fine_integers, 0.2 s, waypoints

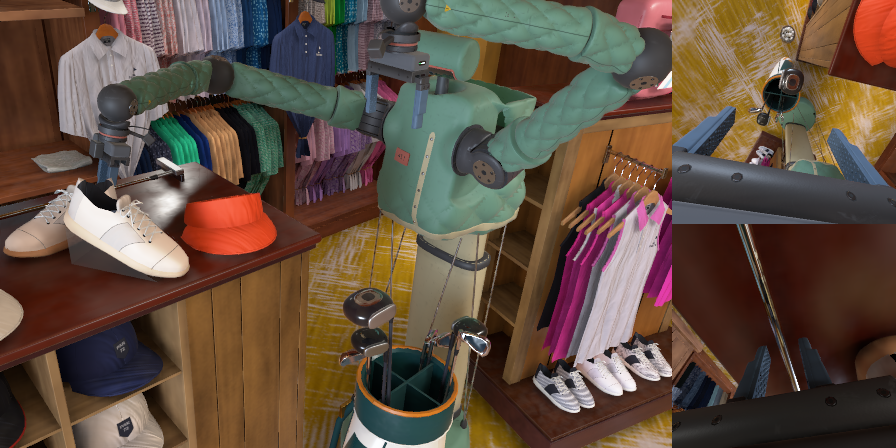R 1010 -244 1401, 26 0 -96, -1 100 0, 35. L 658 344 1679, 0 0 -100, 0 -100 0, 110. Camera 1481 1075 1996, -61 -65 -46, -74 67 5
100954,-24373,140144,-80,28746,31,3500,65838,34422,167883,31407,-1,-22,11000

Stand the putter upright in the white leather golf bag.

101137,-24372,139491,-76,28732,38,3500,65808,34385,167900,31417,-13,-1,11000
